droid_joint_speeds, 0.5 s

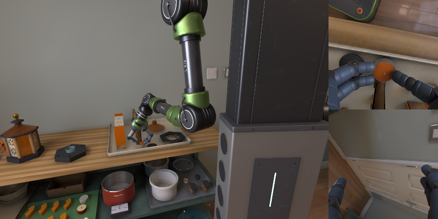R joints 6 -15 138 0 -105 0, 476 -259 247, 84 -8 -54, 53 -5 84, 126, tips 0 -75 146, 12 74 147, -12 74 147. L joints 33 -17 112 -39 -85 -103, 281 433 38, 0 0 -100, -34 94 0, 25, tips 0 21 130, 12 -21 131, -12 -20 131. Torso joints 751. Base. Camera -594 288 487, 96 1 -29, 0 -100 -3

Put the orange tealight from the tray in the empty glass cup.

[0.00, 0.00, 0.00, 0.00, 0.00, 0.00, 0.00, 0.000, 0.000, 0.000, 0.000, 0.000, 0.000, 0.000, 0.000, 0.000, 0.00, 0.00, 0.05, 0.00, -0.04, -0.03, 0.92, 0.000, 0.000, 0.000, 0.000, 0.000, 0.000, 0.000, 0.000, 0.000, 0.000, 0.000, 0.000, 0.000]
